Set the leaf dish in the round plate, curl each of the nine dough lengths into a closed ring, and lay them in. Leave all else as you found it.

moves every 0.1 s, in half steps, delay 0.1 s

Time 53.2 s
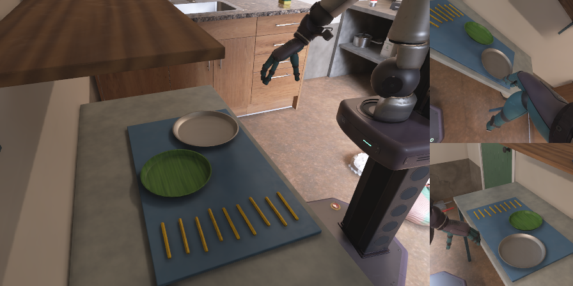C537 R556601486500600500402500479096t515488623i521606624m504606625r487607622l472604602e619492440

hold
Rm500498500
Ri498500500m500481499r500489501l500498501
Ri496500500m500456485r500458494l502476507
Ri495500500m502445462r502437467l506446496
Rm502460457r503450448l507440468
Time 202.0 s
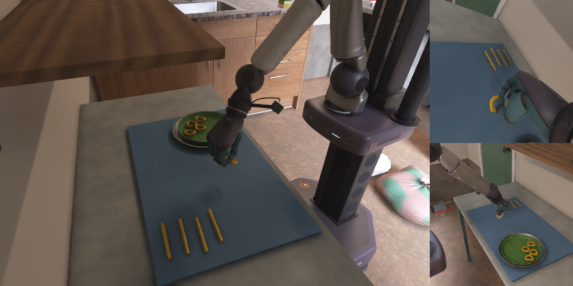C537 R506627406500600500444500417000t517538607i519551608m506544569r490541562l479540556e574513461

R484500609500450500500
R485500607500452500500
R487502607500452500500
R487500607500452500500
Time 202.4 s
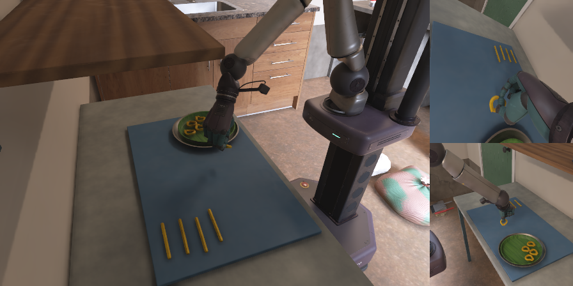C537 R503627422500600500467499406000t517538607i519551608m506544569r490541562l479540556e570514468

R487500607500452500500
R487500607502452498500
R487500607502452498500e461524527
R487500607502452500500e459526527
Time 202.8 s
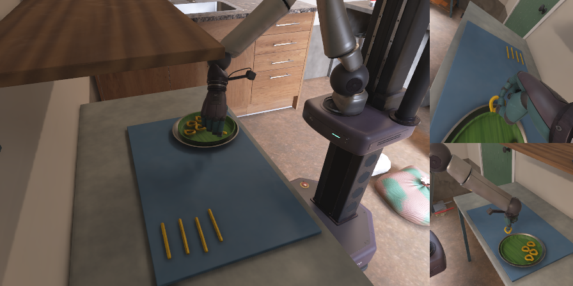C537 R501627441500600500497500400000t517538607i519551608m506544569r490541562l479540556e563518475

R487500607500454500500
R487500607500454500500
R484498609500458498500
R485500617500470498500
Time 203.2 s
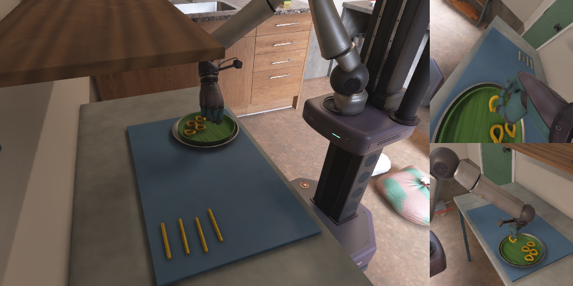C537 R498627457499600500521500402000t517538607i519551608m506544569r490541562l479540556e559521479

R484500623
R486502611500494500500
R490504590
R494506558
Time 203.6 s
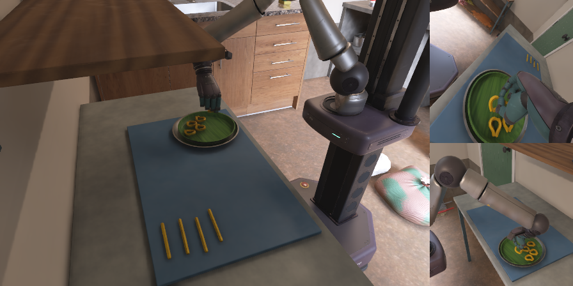C537 R495627476500600499533499406000t517538607i519551608m506544569r490541562l479540556e554526487

R498508534
R499506516502500500500
hold
hold
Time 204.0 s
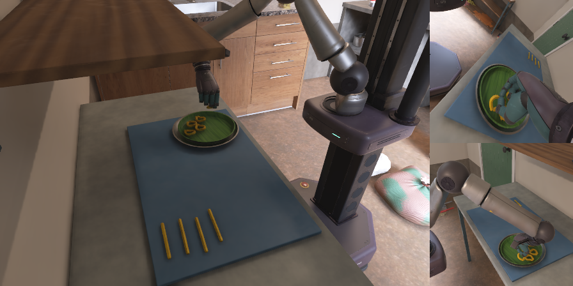C537 R494628484500600499534500406000t517538607i519551608m506544569r490541562l479540556e552529490

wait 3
R502498498
R503498496
hold
hold
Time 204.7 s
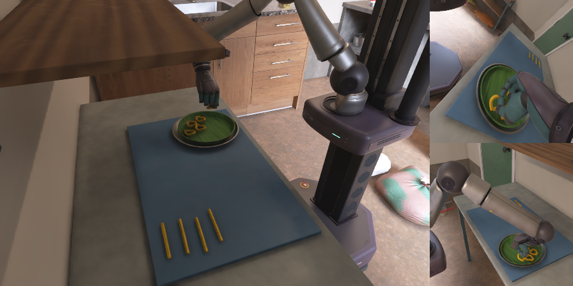C537 R494628484500600500534500406000t517538607i519551608m506544569r490541562l479540556e552528490

hold
R500514498
R501528496
R504536489
R508536479
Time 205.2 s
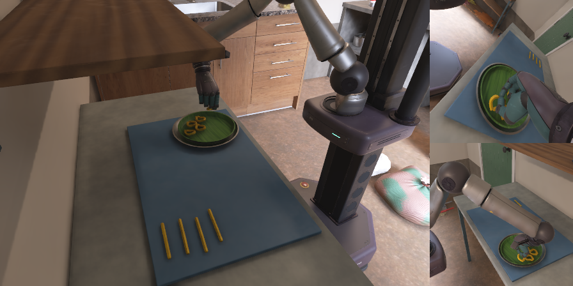C537 R494630484500600500534500406000t517538607i519551608m506544569r490541562l479540556e551529490

R511536474
R511538474
R507536481
R506530489
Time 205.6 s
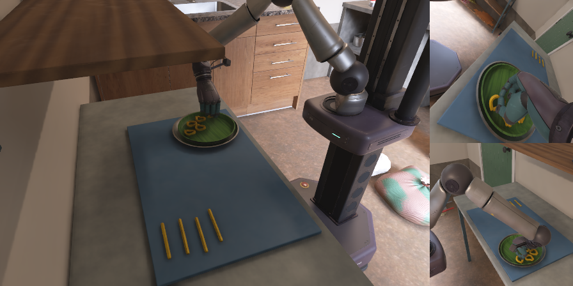C537 R496637480500600500534500406000t517538607i519551608m506544569r490541562l479540556e549531489

R505518495e491508494
hold
hold
hold
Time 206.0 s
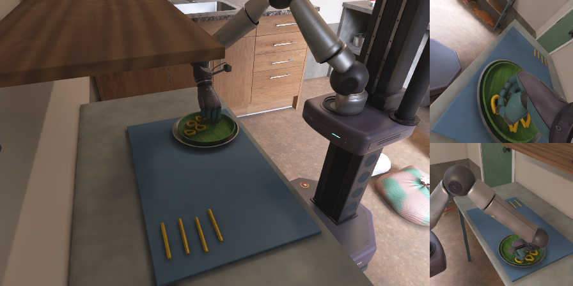C537 R496641479500600500534500406000t517538607i519551608m506544569r490541562l479540556e548532489

hold
Rt501502499i501498499
R500498500t501499499i500503499m500500502r500500502l500500501
Rt500496500i499508500m500499503l501499503
R502494500t500495500i498509500m500500504r500500502
R502478500i499507500r500500502l500500502
